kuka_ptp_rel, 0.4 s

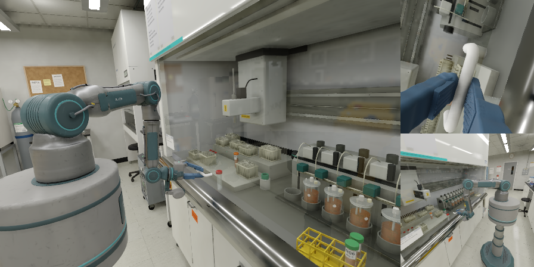R joints -39 78 111 -133 85 95, 577 211 150, 97 -15 -19, -19 0 -98, 13. Torso joints 402. Camera 133 -715 571, 43 88 -20, 89 -45 -7

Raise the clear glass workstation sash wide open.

PTP_REL {A1 0.06, A2 -14.08, A3 10.17, A4 0.24, A5 -2.64, A6 -2.91}
GRIP(0.0)
